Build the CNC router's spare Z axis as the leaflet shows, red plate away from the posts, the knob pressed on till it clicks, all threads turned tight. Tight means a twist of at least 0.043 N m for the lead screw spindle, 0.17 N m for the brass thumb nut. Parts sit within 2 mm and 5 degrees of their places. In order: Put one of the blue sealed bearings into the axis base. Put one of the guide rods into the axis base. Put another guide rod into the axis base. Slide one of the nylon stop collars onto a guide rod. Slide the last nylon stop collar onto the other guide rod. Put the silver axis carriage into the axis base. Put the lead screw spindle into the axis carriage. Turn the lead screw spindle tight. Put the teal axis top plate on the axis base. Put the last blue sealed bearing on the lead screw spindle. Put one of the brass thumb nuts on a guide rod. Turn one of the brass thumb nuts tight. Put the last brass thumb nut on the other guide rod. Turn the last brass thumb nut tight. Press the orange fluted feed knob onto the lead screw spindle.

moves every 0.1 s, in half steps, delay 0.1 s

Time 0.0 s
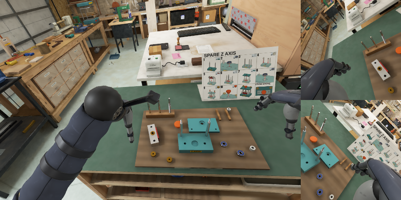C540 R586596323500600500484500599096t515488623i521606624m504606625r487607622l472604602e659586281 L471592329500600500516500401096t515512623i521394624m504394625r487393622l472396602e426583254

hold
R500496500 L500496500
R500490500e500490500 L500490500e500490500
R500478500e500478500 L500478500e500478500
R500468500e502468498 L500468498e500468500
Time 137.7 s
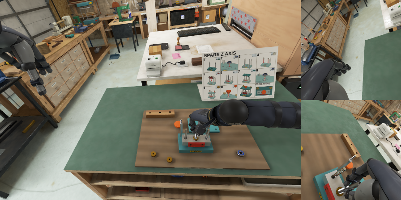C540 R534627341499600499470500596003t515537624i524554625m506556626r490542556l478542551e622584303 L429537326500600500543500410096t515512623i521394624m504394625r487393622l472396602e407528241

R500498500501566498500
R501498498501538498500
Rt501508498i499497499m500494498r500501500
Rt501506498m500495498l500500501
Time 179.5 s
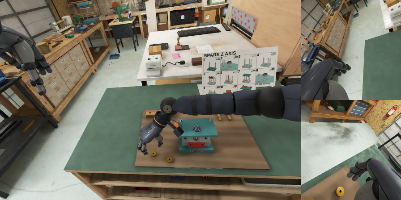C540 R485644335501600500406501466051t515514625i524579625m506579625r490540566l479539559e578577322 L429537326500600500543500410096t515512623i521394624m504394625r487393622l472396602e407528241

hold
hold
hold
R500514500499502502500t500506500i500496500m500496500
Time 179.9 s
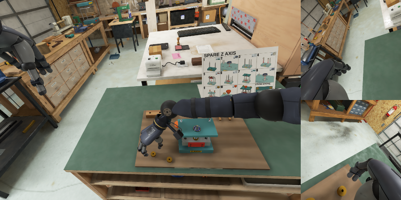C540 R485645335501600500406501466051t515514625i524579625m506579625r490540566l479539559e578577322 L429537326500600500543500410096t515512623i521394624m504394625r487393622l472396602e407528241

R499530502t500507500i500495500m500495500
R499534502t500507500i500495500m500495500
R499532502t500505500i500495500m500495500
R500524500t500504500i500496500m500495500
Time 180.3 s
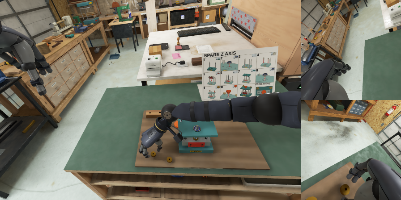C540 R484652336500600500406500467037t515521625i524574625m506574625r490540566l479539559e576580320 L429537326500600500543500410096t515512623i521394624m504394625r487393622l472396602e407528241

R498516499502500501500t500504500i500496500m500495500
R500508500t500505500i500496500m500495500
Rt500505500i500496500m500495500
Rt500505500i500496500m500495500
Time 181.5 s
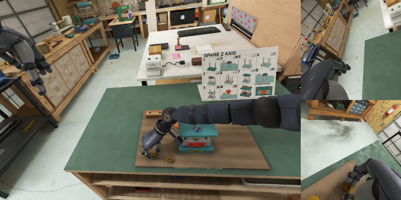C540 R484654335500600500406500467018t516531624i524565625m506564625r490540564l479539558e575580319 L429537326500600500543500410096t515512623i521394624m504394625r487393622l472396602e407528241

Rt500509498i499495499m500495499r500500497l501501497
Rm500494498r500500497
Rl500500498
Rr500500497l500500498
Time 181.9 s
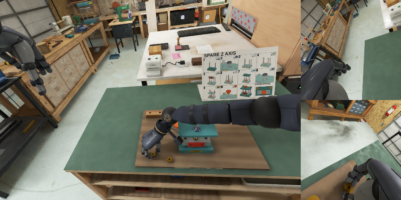C540 R484654335500600500406500467018t516531625i523564625m506563625r490540561l479540555e575580319 L429537326500600500543500410096t515512623i521394624m504394625r487393622l472396602e407528241

hold
Rt500510497i500496499m500495498r500501497l500501498
R500498500
R500488500
R504474501r500501498l500501499
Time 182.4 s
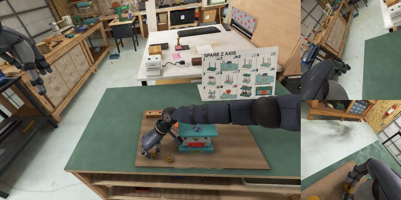C540 R484654335500600500406500467018t516531625i524564625m506563625r490541558l478540552e576580319 L429537326500600500543500410096t515512623i521394624m504394625r487393622l472396602e407528241

R508458503500494500500e516480520
R513444506500486500500
R518426508500478500500r499501499l500501499
R524414510500474500500t499510497
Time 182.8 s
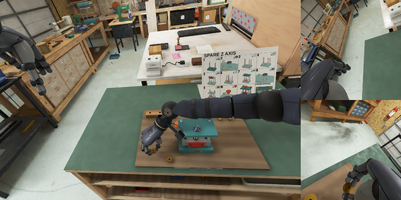C540 R486644336500600501408500460018t516531624i524564625m506563625r490542556l478541551e580575324 L429537326500600500543500410096t515512623i521394624m504394625r487393622l472396602e407528241

R525406513500472500500t499512497i499495499m500494498
R527404514498470499500t500512497r500501500
R533406515498470499500
R540412520500470500500i499495498m500493497e518452527
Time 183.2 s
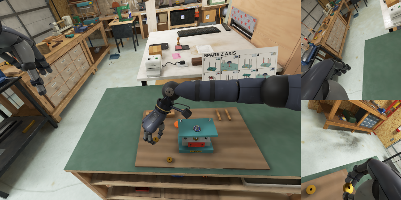C540 R492624339499600501419500442017t515531625i524564626m506564626r490543556l478542551e584567330 L429537326500600500543500410096t515512623i521394624m504394625r487393622l472396602e407528241

R556430528500468500500
R572452535498466499500
R581478541498468499500
R581494541498472499500
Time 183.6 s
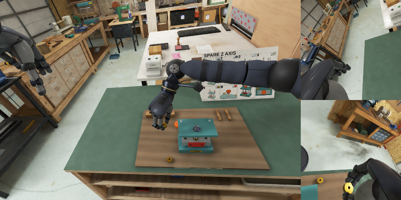C540 R505610346498600501435500424017t515531625i524564625m506563625r490543556l478542551e590560333 L429537326500600500543500410096t515512623i521394624m504394625r487393622l472396602e407527241

R571500535499478497500
R556502528501482498500
R536508519500488500500
R518512508500494500500
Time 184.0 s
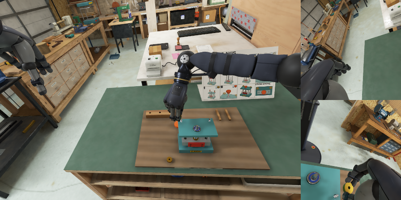C540 R519611353499600501448500415017t515531625i524564625m506563625r490543556l478542551e595558333 L430537327500600500543500410096t515512623i521394624m504394625r487393622l472396602e407527241

R508510503
hold
hold
hold
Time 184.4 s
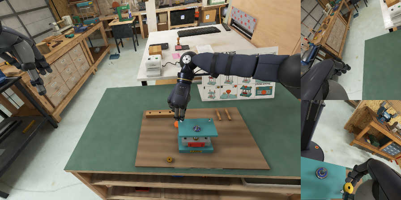C540 R521612353499600500449500414017t515531625i524564625m506563625r490543556l478542551e595559333 L429537326500600500543500410096t515512623i521394624m504394625r487393622l472396602e407527241

R500500500
R497504503499500497500
R497508503
R497508501
R500508500
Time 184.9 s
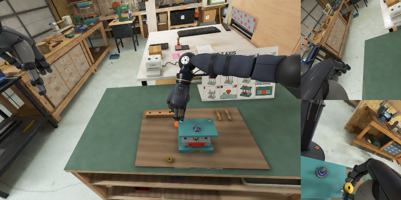C540 R520614354500600500449500414017t515531625i524564625m506563625r490543556l478542551e593559333 L429537327500600500543500410096t515512623i521394624m504394625r487393622l472396602e407527241

R500508500
R502506501
R500506500
R500506500
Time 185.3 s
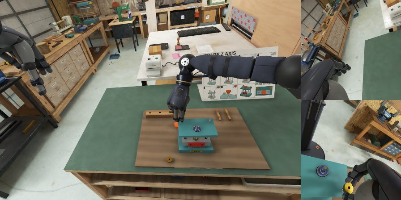C540 R520615354500600500449500414017t515531625i524564625m506563625r490543556l478542551e593560333 L430537326500600500543500410096t515512623i521394624m504394625r487393622l472396602e407527241

hold
R501504498
R501508498
R500510500
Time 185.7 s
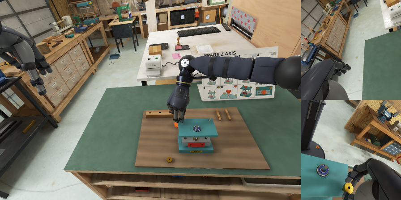C540 R520617354500600500449500414017t515531625i524564625m506563625r490543556l478542551e593560333 L429537326500600500543500410096t515512623i521394624m504394625r487393622l472396602e407527241

R500510500
R500506500
hold
hold
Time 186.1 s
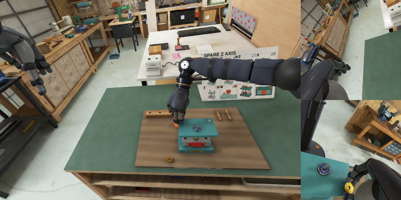C540 R520618354500600500449500414017t515531625i524564625m506563625r490543556l478542551e592561332 L429537326500600500543500410096t515512623i521394624m504394625r487393622l472396602e407527241

R502500501500522500500e524498498
R502502501500546500500
R503502499502570501500
R503502499502588501500
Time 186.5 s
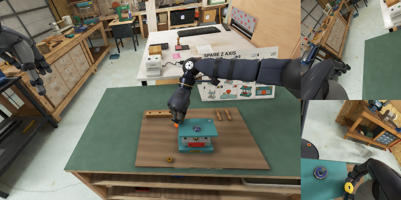C540 R520618354500600500425500434017t515531625i524564625m506563625r490543556l478542551e601562331 L429537326500600500543500410096t515512623i521394624m504394625r487393622l472396602e407527241

R503500499500596500500
R502500501500594500500e571494478
R503502499500592500500e556508473
R501502498499590502500e538540458
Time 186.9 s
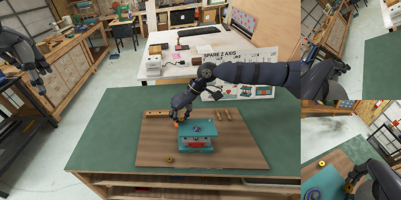C540 R520618354501600500400501497017t515531625i524564625m506564625r490543556l478542551e616563325 L429537326500600500543500410096t515512623i521394624m504394625r487393622l472396602e407528241

R501502498501590503500e515572444
R499500497502596501500e486598430
R501502498501606498500e463600430
R500502500501612498500
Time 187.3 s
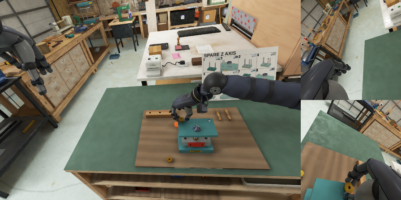C540 R520618353500600499423500563017t514531625i524564625m506564625r490543556l478542551e614580312 L430537327500600500543500410096t515512623i521394624m504394625r487393622l472396602e407527241

R500502500501612498500
R500502500501610498500
R500502500501606498500
R500500500501590498500
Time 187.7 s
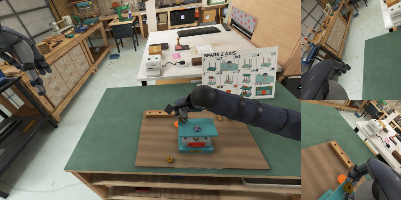C540 R520618353499600500492500600017t515531625i524564625m506563625r490543556l478542551e597593304 L429537326500600500543500410096t515512623i521394624m504394625r487393622l472396602e407527241

R501500498501570496500
R503500499499540496500t502512497
hold
R503500499
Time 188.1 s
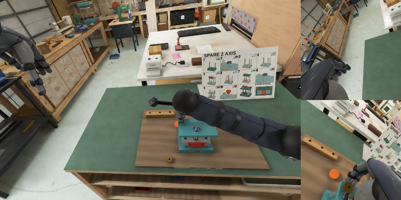C540 R520618353500600500525500597017t515531625i524564625m506563625r490543556l478542551e586595302 L429537327500600500543500410096t515512623i521394624m504394625r487393622l472396602e407527241

Rt501508497i499496499m500495498
R503500499500498500500t500506498i499497499m500496499
R500500500500488500500t500502500i500499500m500499500
R500500500500474500500t499500500i500501500m500501500
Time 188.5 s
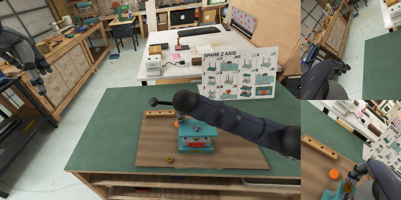C540 R520618353500600500522500598019t516530625i524564625m506563625r490543556l478542551e587595302 L429537327500600500543500410096t515512623i521394624m504394625r487393622l472396602e407527241

R503498499500452500500t500498500i500502500m500502500e552488514
R503496499500432500500t500497500i500503500m500504500
R502496501499416502500t500496500i500504500m500504500
R502496501497402501500t499494500i500506500m500505500r500498503l501498502
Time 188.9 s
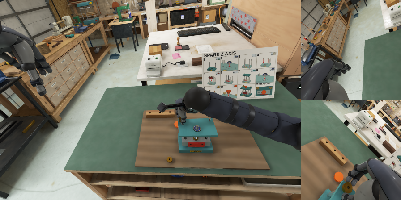C540 R520618353501600500475500597025t516527625i524567625m506567625r490543556l478542551e601591306 L430537326500600500543500410096t515512623i521394624m504394625r487393622l472396602e407528241

R502498501499396502500t499496500i500503500r500499503l500499503e586444534
R500498500499396502500r500498507l500499504
R500498500499398502500r500500504l500499503
R499498502499400502500r500499503l501498504
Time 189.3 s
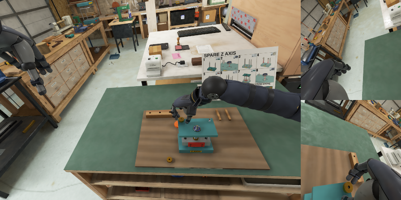C540 R521618353502600500415501552032t515523625i524571625m506570625r490541562l478540555e615579313 L430537326500600500543500410096t515512623i521394624m504394625r487393622l472396602e407527241

R501498503497402501500r500500502
R499498502497402501500r500500502l501499504
R499498502497400503500r500500502l500500502
R497500501497396503500r500500502
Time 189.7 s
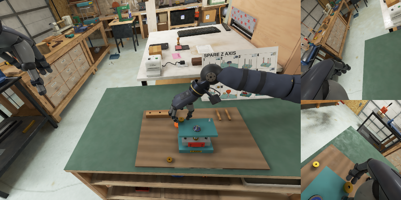C540 R521618353501600500402501482032t515523625i524571625m506570625r490541564l479539559e611571322 L430537326500600500543500410096t515512623i521394624m504394625r487393622l472396602e407527241

R497500501499396502500
R496500501500396500500r500499501
R496502499498396499500
R498502499498396499500
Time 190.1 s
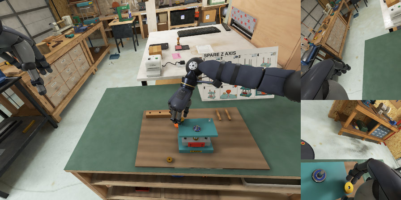C540 R520618354500600500443500418032t515523625i524571625m506570625r490540566l478539559e593567329 L429537327500600500543500410096t515512623i521394624m504394625r487393622l472396602e407527241

R498502499498410499500
R500500500501430498500
R501500498501458498500
hold
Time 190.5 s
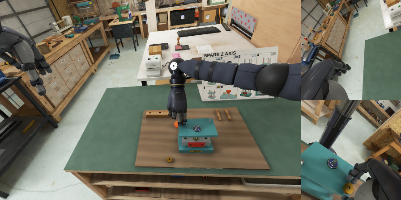C540 R520618354500600500491500400032t515523625i524571625m506570625r490540566l478539559e579563332 L429537326500600500543500410096t515512623i521394624m504394625r487393622l472396602e407527241

hold
hold
Rt500504499i500498500m500497500
Rt500507499i500496500m500495500
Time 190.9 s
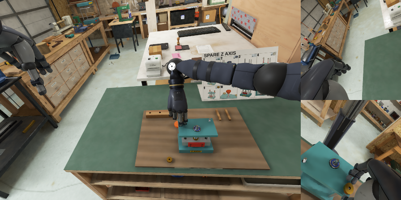C540 R520618354500600500492500400031t515524625i524570625m506570625r490540566l478539559e579563332 L430537327500600500543500410096t515512623i521394624m504394625r487393622l472396602e407527241

Rt500506500i500496500m500495500
Rt500504500i500496500m500495500
Rt500503500i500496500m500495500
R502502501500504500500t500499500i500496500m500495500
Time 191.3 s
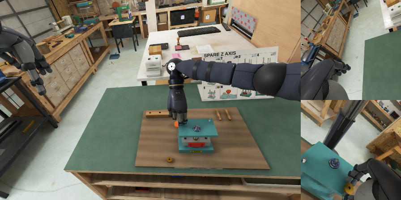C540 R520618354500600500492500400021t515529625i524565625m506564626r490540566l478539559e579563332 L429537326500600500543500410096t515512623i521394624m504394625r487393622l472396602e407527241

R502502501500522500500i500496500m500500499
R502500501500544500500i500495500
R502500501502570501500t500505499i500499500m500496499
R502502501502590501500t501509498i499498499m500494499r500501498l501501499
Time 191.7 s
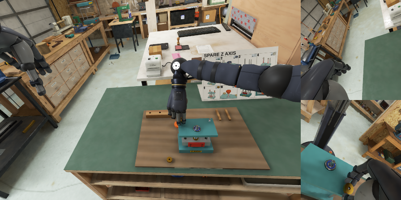C540 R520618354501600500461501408020t515528625i524562626m507564625r490540566l478539559e587566330 L429537326500600500543500410096t515512623i521394624m504394625r487393622l472396602e407527241

R502502501500602500500t501510498i499498499m500493499r500500497l501501497
R502500501500608500500t501510498i499496499m499493498r500500497e598524466
R502500501502610501500t501510497i499495498m499492497r500500497l501500498
R503502499501608503500t501510497r500500497l500500498
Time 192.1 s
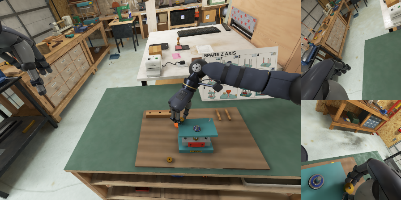C540 R520619353502600500407502462018t515530624i524563625m506563626r490540563l479540556e607571323 L429537326500600500543500410096t515512623i521394624m504394625r487393622l472396602e407528241

R501502498501608503500r500500497l500500498e554544442
R501500498502610501500r500500497l500500498e514578422
R500500500500612500500r500501497l500501498e489582420
R502502501500614500500
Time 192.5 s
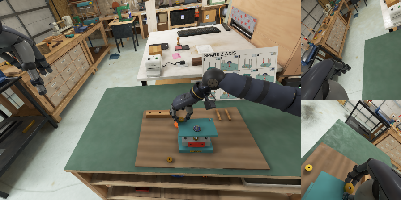C540 R520619353500600499409501541017t515530624i524563625m506563626r490540559l479540554e612584309 L430537327500600500543500410096t515512623i521394624m504394625r487393622l472396602e407527241

R500500500503614499500r500501498l500501498
R500500500503612499500
R502500501503612499500
R502500501501608498500t500510498r499501499l500501499
